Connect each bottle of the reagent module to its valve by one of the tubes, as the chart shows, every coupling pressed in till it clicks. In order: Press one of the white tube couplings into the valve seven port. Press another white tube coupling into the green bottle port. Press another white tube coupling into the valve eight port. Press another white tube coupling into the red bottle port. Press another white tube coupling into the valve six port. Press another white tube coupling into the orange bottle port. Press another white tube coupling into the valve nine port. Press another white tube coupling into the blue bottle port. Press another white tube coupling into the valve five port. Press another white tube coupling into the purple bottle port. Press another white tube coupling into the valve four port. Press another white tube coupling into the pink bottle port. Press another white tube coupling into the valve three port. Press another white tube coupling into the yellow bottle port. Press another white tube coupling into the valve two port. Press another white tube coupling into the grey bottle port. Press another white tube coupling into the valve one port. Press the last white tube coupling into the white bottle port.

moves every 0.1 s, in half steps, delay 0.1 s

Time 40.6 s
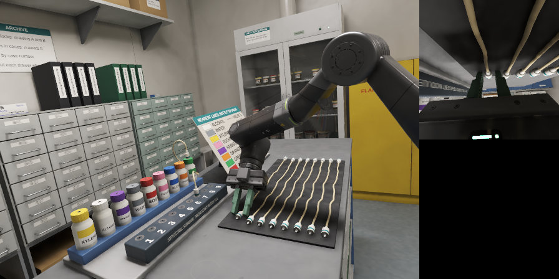C511 R510588406463567435587500450023e575497378

hold
hold
hold
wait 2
R502492498504496500500
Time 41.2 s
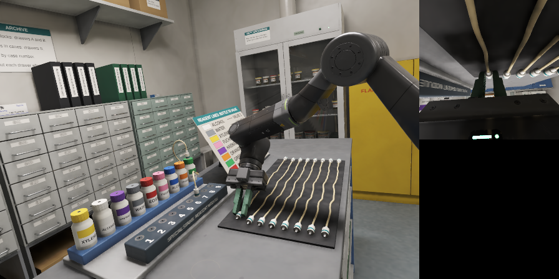C511 R510589406463567435587500450014e575497379

R502484500510492503500
R500478502518488505500
R500474504526482505500
R500472504530480506500
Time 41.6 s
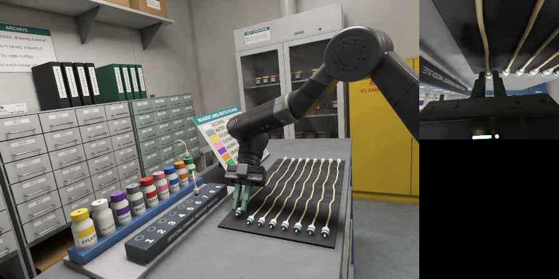C511 R510585406466572439590507457014e576495376

R498470506530480508500
R497472510530478508500
R495472512532478508500
R493474512532478508500
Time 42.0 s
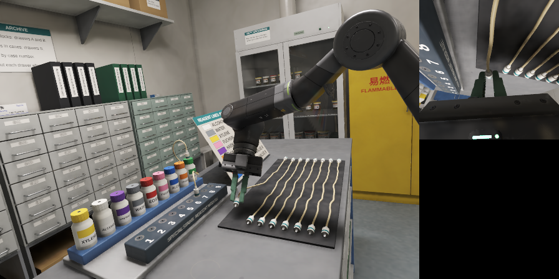C511 R509579409470582452595520475014e577490370

R495472514530478506500
R493474516530480506500
R489474515532480508500
R489476515532478508500
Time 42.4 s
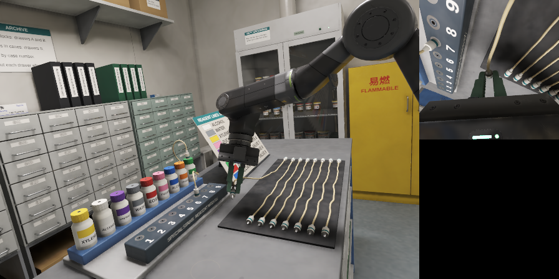C511 R507574412472590467596528496014e579487365

R487476517530478508500
R487476521530480508500
R485478521530480508500
R485480521530478508500
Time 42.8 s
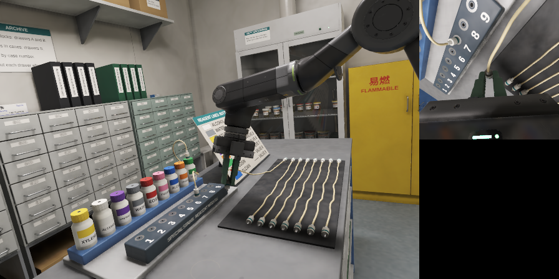C511 R505569416471594481594532516014e580484360

R483482523532478508500
R481484525532478508500
R481486525530480508500
R479488525530480508500
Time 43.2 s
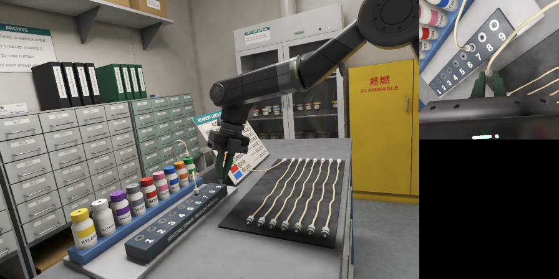C511 R500565422467594500586530541014e580483357

R479490525532478510500
R479496525532478510500
R479500525532480508500
R477504523530480508500
